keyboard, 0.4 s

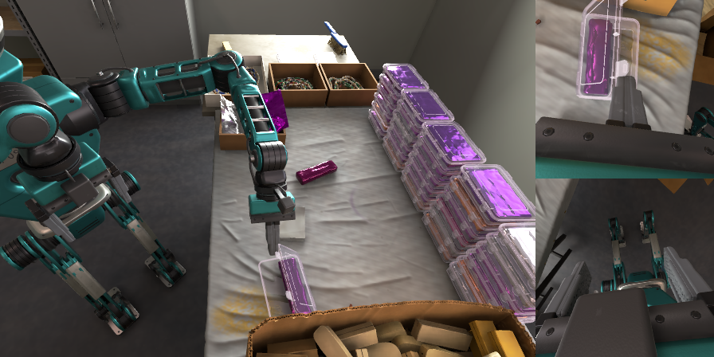R -279 424 263, 0 100 0, -64 0 -77, 94. L 41 580 280, 8 81 -58, -99 0 -14, 0. Camera 698, 4 77 64, 100 -5 0

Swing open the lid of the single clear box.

L> d53 r25 w6
